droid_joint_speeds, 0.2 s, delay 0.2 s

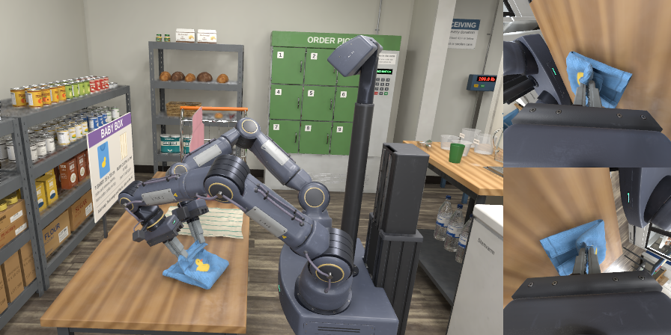R joints 4 49 35 83 -11 74 -32, 437 5 82, -39 40 -83, -80 30 52, 4. L joints -9 53 7 64 -10 101 -84, 472 99 81, -56 -5 -82, 80 -30 -53, 4. Torso joints 416. Base. Camera 246 1072 666, 3 -95 -30, -100 -4 4

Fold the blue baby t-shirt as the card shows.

[0.05, 0.16, -0.02, -0.15, 0.03, 0.10, -0.08, 1.00, 0.00, 0.25, -0.03, -0.28, 0.00, 0.18, 0.00, 1.00, 0.000, 0.000, 0.000, 0.00]
